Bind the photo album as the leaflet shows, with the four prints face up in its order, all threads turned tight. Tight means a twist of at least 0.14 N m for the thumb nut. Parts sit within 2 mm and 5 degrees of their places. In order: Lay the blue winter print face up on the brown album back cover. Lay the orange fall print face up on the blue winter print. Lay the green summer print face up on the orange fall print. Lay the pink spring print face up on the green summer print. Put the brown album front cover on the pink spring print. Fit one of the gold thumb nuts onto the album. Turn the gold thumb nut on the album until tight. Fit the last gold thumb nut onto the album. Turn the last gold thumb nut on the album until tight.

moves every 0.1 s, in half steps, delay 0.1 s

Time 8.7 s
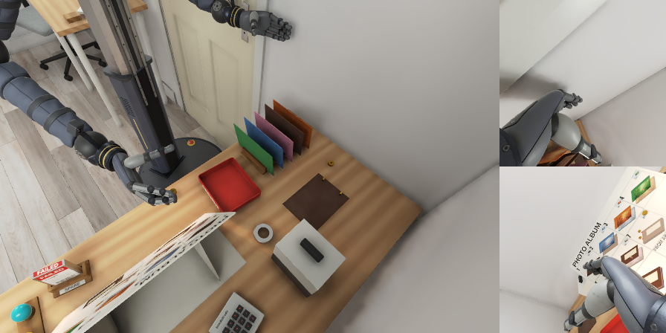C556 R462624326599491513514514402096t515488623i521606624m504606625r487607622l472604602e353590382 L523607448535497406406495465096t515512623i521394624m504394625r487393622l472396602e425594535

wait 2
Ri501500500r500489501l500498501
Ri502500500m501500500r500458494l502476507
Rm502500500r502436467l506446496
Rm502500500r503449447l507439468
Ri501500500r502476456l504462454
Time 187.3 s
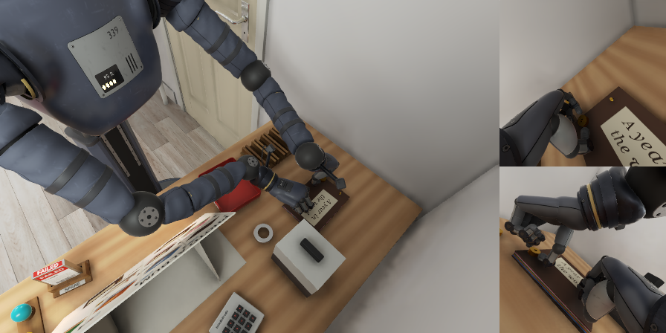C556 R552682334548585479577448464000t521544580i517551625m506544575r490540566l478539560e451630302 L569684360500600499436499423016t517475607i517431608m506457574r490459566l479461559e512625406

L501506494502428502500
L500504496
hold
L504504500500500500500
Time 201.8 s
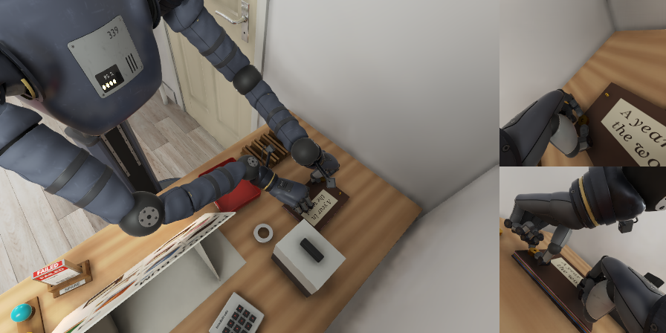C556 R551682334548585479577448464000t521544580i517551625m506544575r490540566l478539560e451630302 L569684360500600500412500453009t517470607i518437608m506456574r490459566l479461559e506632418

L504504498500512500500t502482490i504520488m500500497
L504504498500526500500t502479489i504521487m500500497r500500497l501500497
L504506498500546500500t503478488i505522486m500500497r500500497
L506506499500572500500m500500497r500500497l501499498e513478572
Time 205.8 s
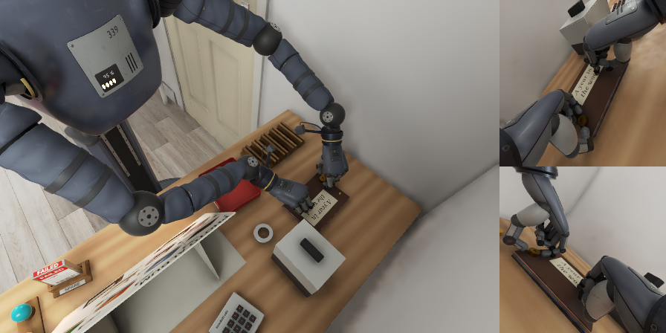C556 R551682334548585479577448464000t521544580i517551625m506544575r490540566l478539560e451630302 L570684360500600500481500598016t517475606i517431608m506457574r490459565l478460559e520610441

Lt500495500i500505500
L504504496500502500500
L504504496500504500500i500505500
Lt500498500i500505500
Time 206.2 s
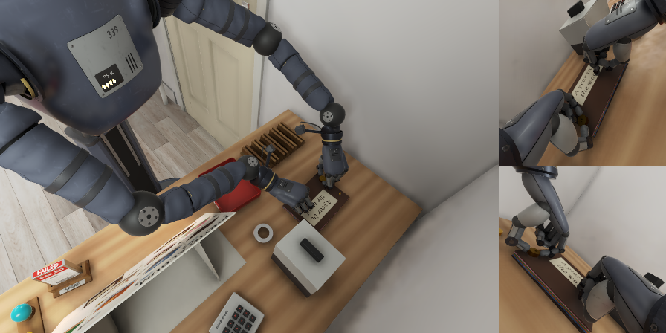C556 R551682334548585479577448464000t521544580i517551625m506544575r490540566l478539560e451630302 L570684360500600500481500598010t517471606i517435608m506457574r490460566l479461559e520611441

L504504498500502500500t500503500i500501500
L504504498502502500500t501494497i502507496m500500499r500500499l500500499
L504504498502504502500t502484492i503515490m500500497r500500497l501500497
L504504498500508502500t502478488i504520486
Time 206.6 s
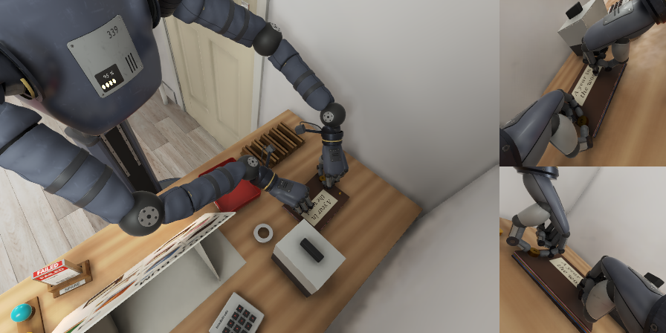C556 R551682334548585479577448464000t521544580i517551625m506544575r490540566l478539560e451630302 L570684359501600500483500599009t517471606i518438608m506457574r490460566l479461559e520611440

L504504498500520500500t502479489m500500497r500500497l501499497
L504504498500534500500i505521487m500500497r500500497l501499497
L502506498500546502500t500483492i503518490m500500497
L502506496500554502500t499482491i504520488m500500497r500500497l500500498
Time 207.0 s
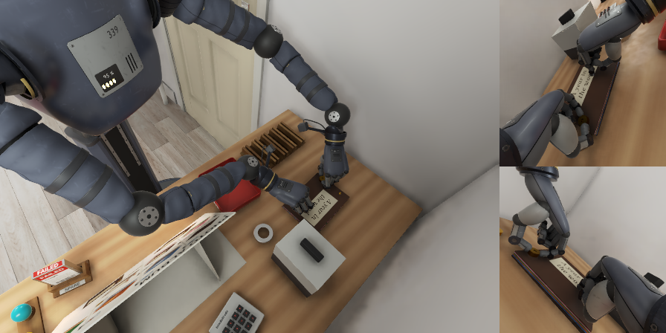C556 R551682334548585479577448464000t521544580i517551625m506544575r490540566l478539560e451630302 L570684360500600500498500600007t520469606i518437608m507457570r490460562l479460555e521611437

L502506496500556500500t499480488i505522485m500500497r500499497l500500498
L502506498500558500500t498478487i505523484m500500497l500500498
L500506498502558500500m500500497r500499497l500499498
L500506498502554500500r500499498
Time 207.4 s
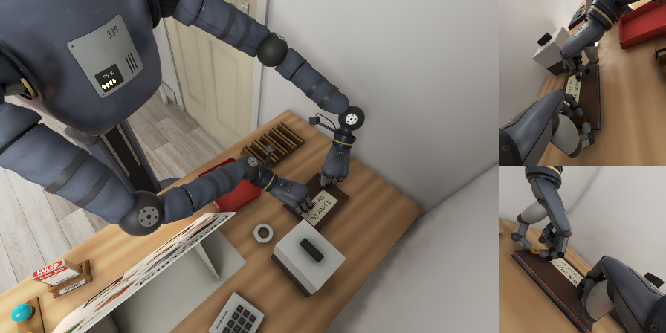C556 R551682334548585479577448464000t521544580i517551625m506544575r490540566l478539560e451630302 L570684359500600499542500591007t523469606i518438609m507457566r490459558l479460553e525610421

L500506498500536502500t495478487m500499498
hold
Lm500499499r500499499l500499499
hold
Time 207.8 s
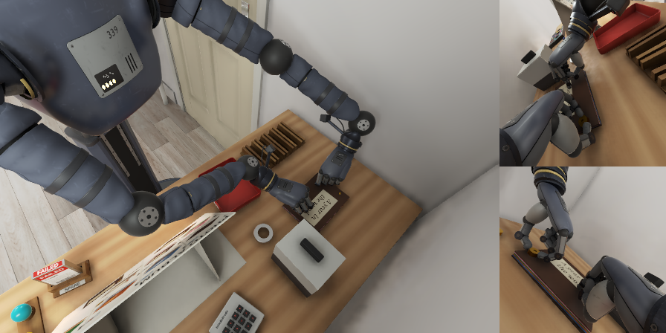C556 R551682334548585479577448464000t521544580i517551625m506544575r490540566l478539560e451630302 L569684359500600499560501580007t524469607i518438608m507456563r490458557l478459551e525608413

Ri501497498 Lt496483490i504518488
Lt498494497i501507497l500500501
L506508499502498500500t501501500i500499500r500501501l500501501
Lt501502500i500498500
L506508499500496500500t500504500i499496500
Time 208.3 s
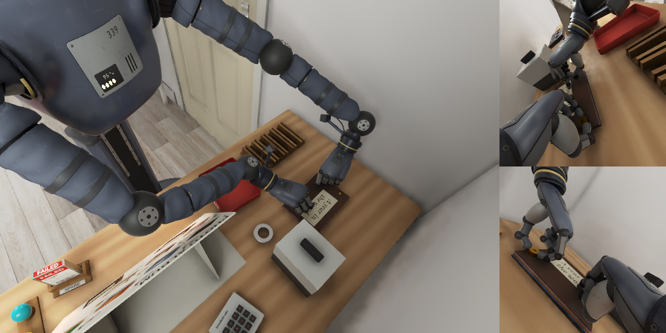C556 R551682334548585479577448464000t521544580i517551625m506544575r490540566l478539560e451630302 L569684359500600500560500580008t524470607i518438608m507456563r490458557l478459551e525608413

L506508501500490500500t499505501i499495500
L506504501500482500500t496505500i499494500m500501505r500501502l500500502e500502536
L504504500500462500500t495502500m500502507r500501506l501501503
L504504500500444500500i500498499m500502507l501502504
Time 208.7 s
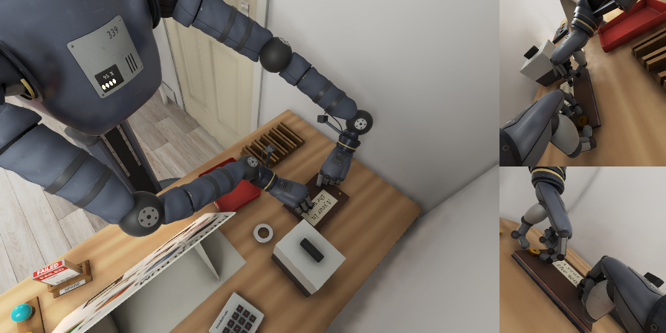C556 R551682334548585479577448464000t521544580i517551625m506544575r490540566l478539560e451630302 L570684359500600500551500586016t521475607i517432608m507456566r490459558l478459553e525609417

L504504500500436500500t497500499m500500506l501501505
Ri500496498 L506502499500432500500m500499504r500500502
Ri500496498 L506504499500432500500r500500502l500500503
L504504500500436500500t499500500m500499502r500500502e493490552
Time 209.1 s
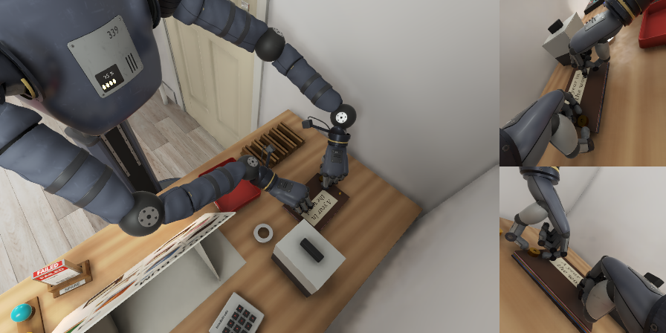C556 R551682334548585479577448464000t521544580i517551625m506544575r490540566l478539560e451630302 L570684359501600501504499600016t518475606i517431607m507457573r490460563l479461558e522611434

L502504498498460502500r500500502
L504504498498486502500l500500501
L504506498
hold
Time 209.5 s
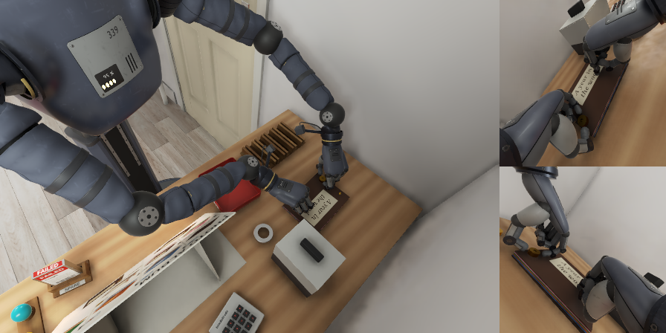C556 R551682334548585479577448464000t521544580i517551625m506544575r490540566l478539560e451630302 L570684360500600500480500598017t517475606i517431607m507456574r490460566l478461559e521610441

Lt500496500i500504500
Lt500495500
L504504498500502500500i501505500
L504504498500504500500i501505500
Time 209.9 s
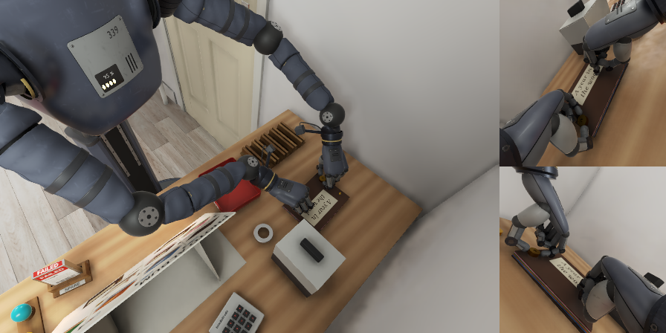C556 R551682334548585479577448464000t521544580i517551625m506544575r490540566l478539560e451630302 L570684360500600500481500598011t517471606i517434607m507456574r490460566l478461560e521610441

hold
L504504498502502502500t501501500i499500500
L504504498502504502500t501494497i501507496m500500498r500500499l501500499
L504504498500504500500t502485492i503515491m500500497r500500497l501500497
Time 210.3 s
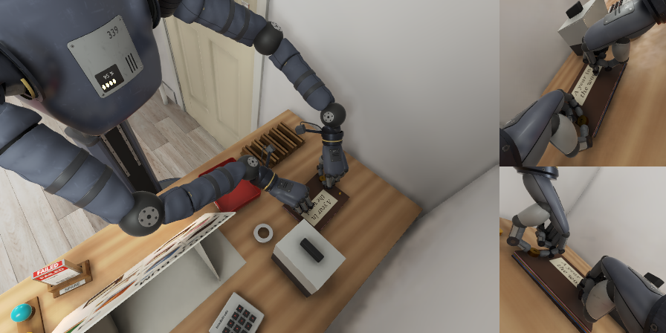C556 R551682334548585479577448464000t521544580i517551625m506544575r490540566l478539560e451630302 L569684359500600500484500599009t518470606i518437607m507456574r490460566l479461559e521610440

L504504498500506500500t502479489i504521487m500500497
L504504498500520500500i504520488m500500497r500500497l501500497
L504504498500534502500t502478488i504522487m500500497r500500497l501500497
L502504496500546502500m500500497
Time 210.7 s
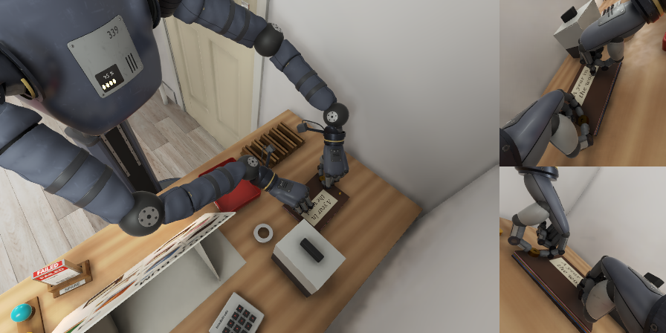C556 R551682334548585479577448464000t521544580i517551625m506544575r490540566l478539560e451630302 L570684360500600500494500600008t520469606i518437608m507456571r491460562l479461556e521610439

L502504496500554500500m500500497r500500497l500500498
L500506498500558500500t498478487i505522485m500500497r499500497l500500498
Ri500497498 L500506498500558500500
L502506498502558500500i505522485m500500497r500499498l500499498
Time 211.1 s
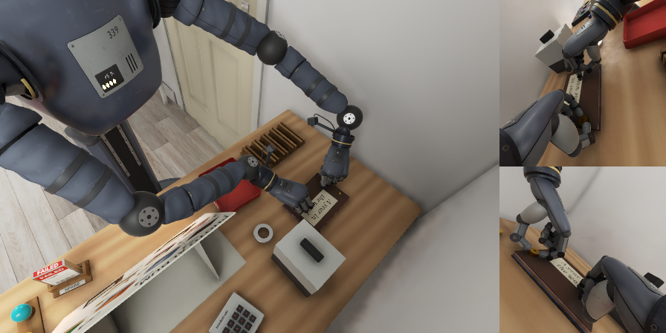C556 R551682334548585479577448464000t521544580i517551625m506544575r490540566l478539560e451630302 L570684359500600499532500595007t523469607i518438608m507456567r490460559l479461553e523611429

L502506498502554502500
L502506498500534502500
L504506498500514500500t494479486m500499498r499499499l500499499
hold
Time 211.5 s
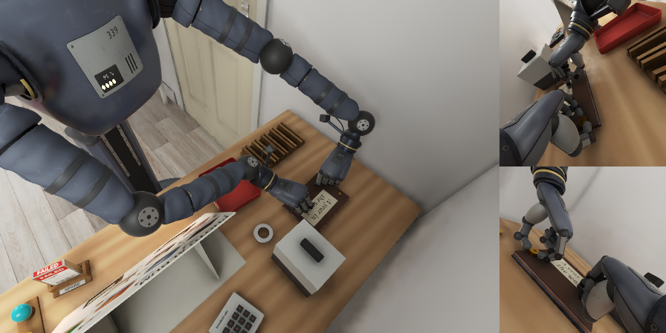C556 R551682334548585479577448464000t521544580i517551625m506544575r490540566l478539560e451630302 L569684359500600499559501581006t525468607i518438608m507456564r491459557l479460552e526608414

hold
Lt495483490i504518489r500499499
L506506499500498500500t498494497i501507497r501500500
L506508499500496500500t501501500i500499500m500500501
L506508499502494500500t501503500i500498500r500501501
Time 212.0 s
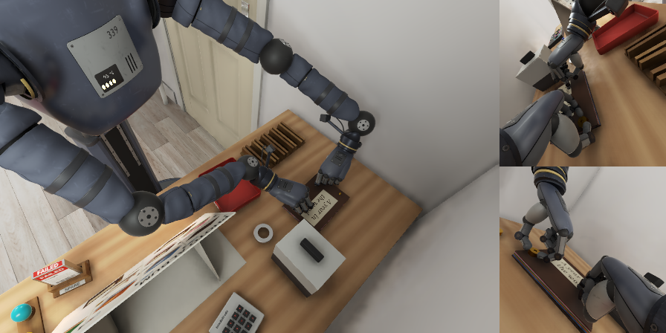C556 R551682334548585479577448464000t521544580i517551625m506544575r490540566l478539560e451630302 L569684359500600499560500580007t524468607i518438608m507455563r490458556l478459551e526608414

L506506499502490500500t501504501i500496500
L506506499500482500500t499505501i499495500
L506504501500464500500t496504500i499495500m500501504r500500503l500501504e496506558
L506504501500444500500t494503499m500502507r500501503l500501503
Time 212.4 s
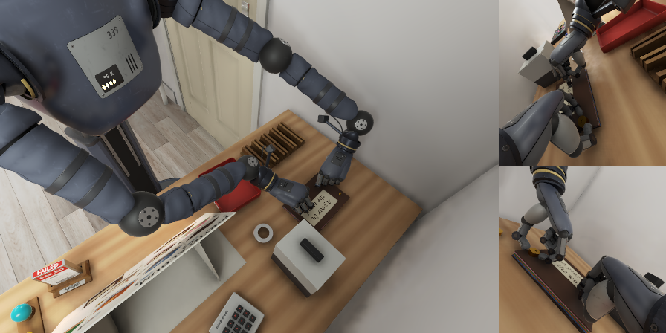C556 R551682334548585479577448464000t521544580i517551625m506544575r490540566l478539560e451630302 L569684359500600500551500586014t524473608i517434608m507455564r490459557l478459551e525609421

L506502501500434500500m500502508r499499505l500501506
L504504500498432500500t496501499m500500506r500500505
L504504498498432500500l501501504
L502504498500438502500m500499502r500501503
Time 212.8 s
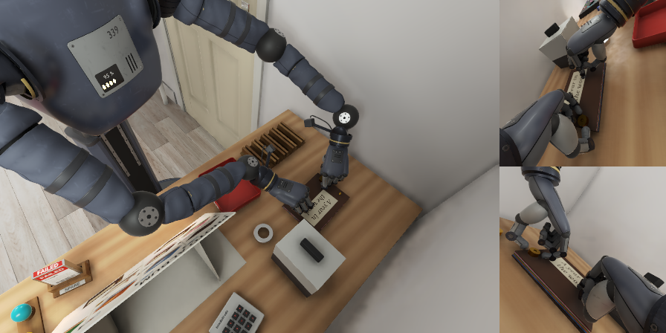C556 R551682334548585479577448464000t521544580i517551625m506544575r490540566l478539560e451630302 L570684360501600500511500599016t519475606i517431608m507457572r490459562l478460557e522611434

L502504498500460502500r500500502e499488528
Ll500500501
Lr500500501
hold
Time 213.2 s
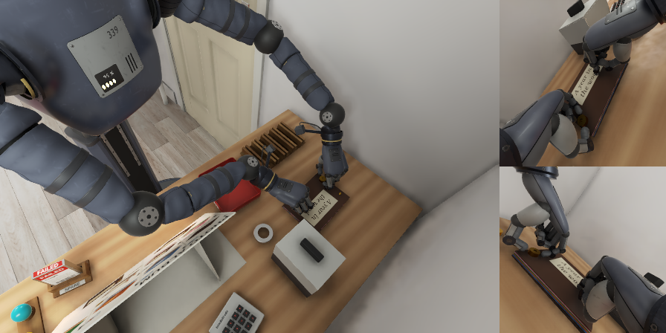C556 R551682334548585479577448464000t521544580i517551625m506544575r490540566l478539560e451630302 L570684360500600500480500598017t517475606i517431608m507456574r490460565l479461559e521609441

hold
hold
R495534493i501496498
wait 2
Lt500496500i501505499
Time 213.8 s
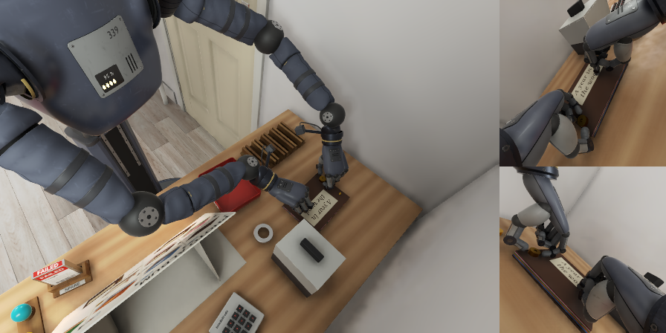C556 R551682334548585479577448464000t521544580i517552626m506544575r490540566l478539560e451630302 L570684360500600500481500598017t517475606i517431608m507456574r490460566l479461559e521609441

L504504496500502500500t500495500
L506504497500504500500i501505499
Ri501494498 Li500505500
L504502498500502500500t500503500
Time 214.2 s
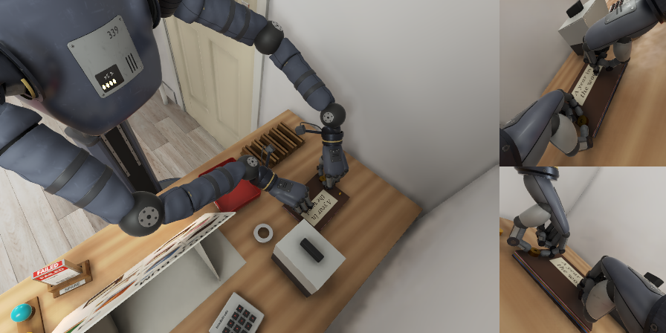C556 R551682334548585479577448464000t521544580i517552626m506544575r490540566l478539560e451630302 L570684359500600500482500598010t517471606i518437607m507456574r490460566l479461559e521609440

L504502498500502500500t500502500i499500500
L504504500500504502500t500493497i501507496m500500499r500500499l500500499
L504506500500508502500t501483493i503515491m500500497r500500497l501500497
Ri501494497 L504506498500520500500t502478489i504520487
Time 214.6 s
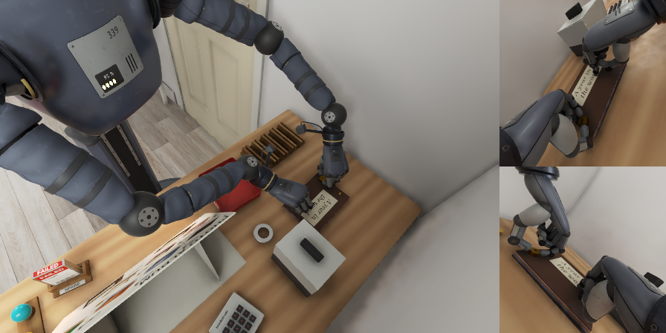C556 R551682334548585479577448464000t521544580i517552626m506544575r490540566l478539560e451630302 L570684359500600500485500599009t517471606i518438607m507456573r490460565l478461559e521609440

L504504498502534500500m500500497r500500497l501499497
L502506498502546500500t502477488i505522486m500500497r500500497l501499497
L500506498500554502500m500500497
L500506498500558502500m500500497r500500497l500500498
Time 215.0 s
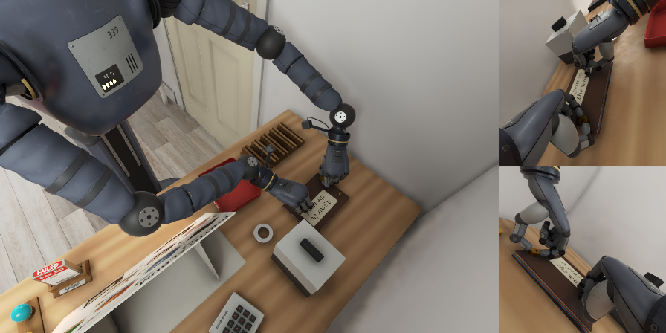C556 R551682334548585479577448464000t521544580i517551625m506544575r490540566l478539560e451630302 L570684359501600500512500599007t522469606i518438608m507456569r490460561l479460555e522610435

L500508498500558502500t497478487i505523485m500500497r500500497l500500498
Ri501493497 L500508498502558500500
Ri501493497 L500508498502554500500i505523484m500500497r500499498l500499498
Ri501493497 L500508498502536502500
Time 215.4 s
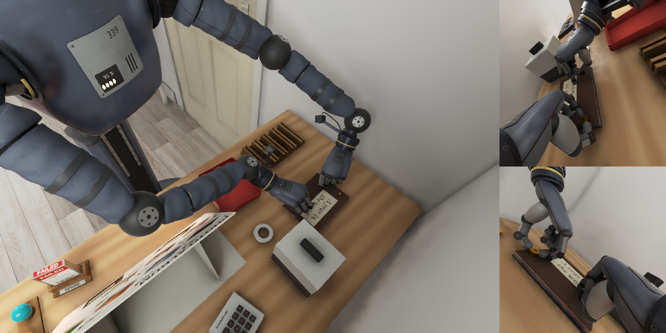C556 R551682334548585479577448464000t521544580i517551625m506544575r490540566l478539560e451630302 L570684359501600500551500586007t525469607i518438608m507456566r490460558l479460553e525609420

Ri501493497
Ri501493497 L502508500500504500500t493479486m500499498r499499499l500499499
Ri501493497
Ri501493497
